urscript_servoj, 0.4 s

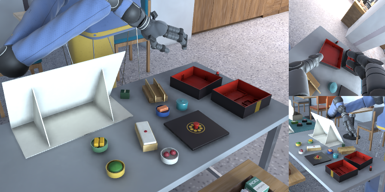R joints 45 53 -31 129 -71 1 129, 650 -108 219, 24 74 -62, 85 15 50, 72, tips 0 -54 177, 15 41 178, -15 41 178. Torso joints 635. Camera 1361 -988 653, -61 60 -52, 70 71 0
servoj([0.7934, 0.9182, -0.5446, 2.2501, -1.2361, 0.0170, 2.2518])
rq_move(135)
set_thumb([0.000, -0.054, 0.177])
set_index([0.015, 0.041, 0.178])
set_middle([-0.015, 0.041, 0.178])
set_torso([0.635])

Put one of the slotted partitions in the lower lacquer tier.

servoj([0.8710, 0.9531, -0.6465, 2.2767, -1.2397, -0.0203, 2.2179])
rq_move(193)
set_thumb([0.000, -0.035, 0.177])
set_index([0.015, 0.020, 0.178])
set_middle([-0.015, 0.020, 0.178])
